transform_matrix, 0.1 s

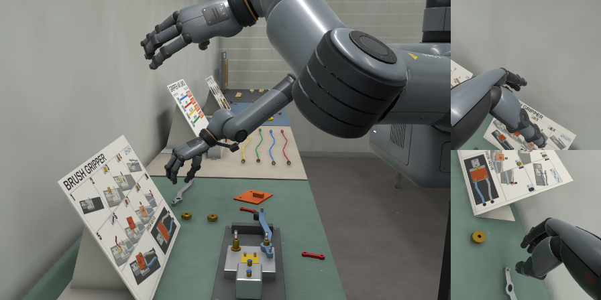R 590 -449 101, 31 -14 -94, 81 56 19, 29, tips 17 24 124, 26 70 125, 6 69 125, -13 40 66. L 540 3 500, 48 -68 -55, -80 -60 5, 96, tips 17 13 122, 29 -106 123, 6 -107 125, -18 -107 121. Base. Camera 444 855 505, 1 -97 -23, -100 -1 0
right matrix: -0.496 0.810 0.313 0.590 0.819 0.556 -0.142 -0.449 -0.290 0.186 -0.939 0.101; gripper: 0.029; thumb: 0.017 0.024 0.124; index: 0.026 0.070 0.125; middle: 0.006 0.069 0.125; ring: -0.013 0.040 0.066
left matrix: 0.362 -0.796 0.485 0.540 -0.415 -0.603 -0.681 0.003 0.834 0.045 -0.549 0.500; gripper: 0.096; thumb: 0.017 0.013 0.122; index: 0.029 -0.106 0.123; middle: 0.006 -0.107 0.125; ring: -0.018 -0.107 0.121
base: 0.000 0.000 0.000

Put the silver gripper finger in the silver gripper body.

right matrix: -0.359 0.885 0.297 0.592 0.900 0.412 -0.141 -0.474 -0.247 0.217 -0.944 0.100; index: 0.025 0.070 0.125; middle: 0.006 0.070 0.125
left matrix: 0.362 -0.796 0.485 0.540 -0.416 -0.604 -0.680 0.002 0.834 0.044 -0.549 0.500
